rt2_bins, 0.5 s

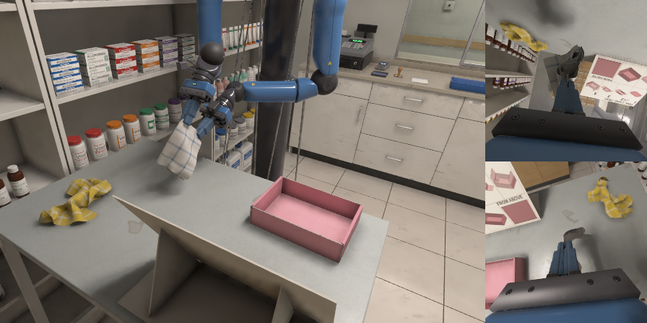R 486 -21 1068, 65 1 -76, -5 -100 -5, 3. L 433 -15 1005, 91 -6 -40, 4 100 -5, 2. Base. Camera 1174 551 1439, -76 -41 -50, -50 87 4

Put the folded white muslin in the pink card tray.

0 118 130 126 131 173 131 255 109 131 137 129 172 126 255 128 128 128
